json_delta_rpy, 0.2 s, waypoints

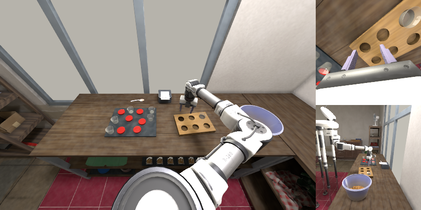R 771 -216 869, 0 -1 -100, -31 -95 1, 65. Base. Head -1 45. Camera 251 -1 1456, 70 -1 -71, -1 -100 0

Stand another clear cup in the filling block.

{"arm": {"position": {"x": -1.2, "y": 56.5, "z": 1.5}, "rotation": {"roll": 0.6, "pitch": 0.0, "yaw": 3.5}}, "base": {"forward": -0.2, "left": 0.1, "turn_left": 0.0}}
